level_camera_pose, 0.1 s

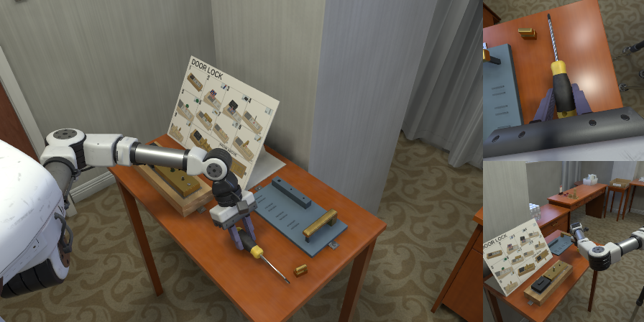R -20 822 638, 27 91 -32, -75 -1 -66, 33. Base. Camera 865, -2 65 76, 100 4 0
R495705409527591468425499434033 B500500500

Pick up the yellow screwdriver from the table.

R495705409527591468425499434000
